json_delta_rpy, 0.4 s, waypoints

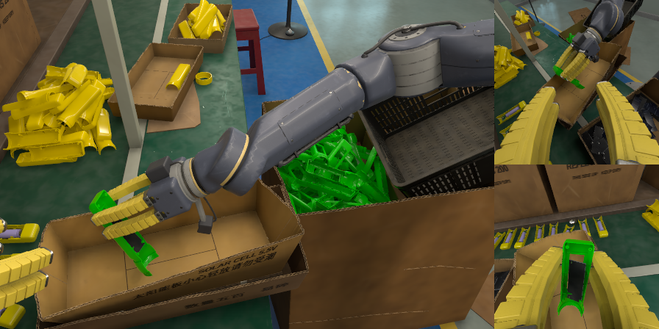R 714 299 935, 64 62 -45, 60 -77 -22, 40. L 630 446 1063, 15 -83 -53, -99 -16 -2, 61. Camera 248 485 1453, 49 -56 -67, -76 -65 0

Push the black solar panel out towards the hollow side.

{"right": {"position": {"x": 17.6, "y": 30.3, "z": 21.5}, "rotation": {"roll": 10.6, "pitch": -20.5, "yaw": 2.3}, "grip": 0.27}, "left": {"position": {"x": -0.1, "y": -0.2, "z": 0.2}, "grip": 0.54}}
